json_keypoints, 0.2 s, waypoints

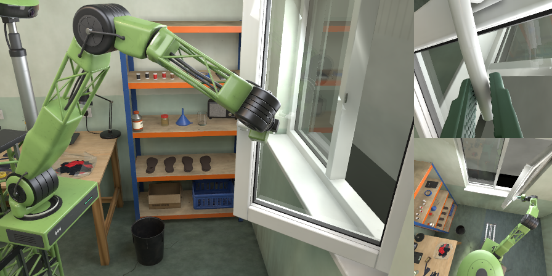R 894 102 562, 7 82 -56, 17 55 82, 16. Base. Camera 941 -907 974, -21 89 -40, 97 23 1
{"arm": {"points": [885.6, 2.8, 629.5, 890.8, 91.6, 546.9, 896.9, 111.6, 576.7]}, "base": [0.0, 0.0, 0.000]}

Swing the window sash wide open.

{"arm": {"points": [885.6, -53.4, 632.3, 882.2, 40.0, 556.4, 884.2, 51.5, 573.2]}}
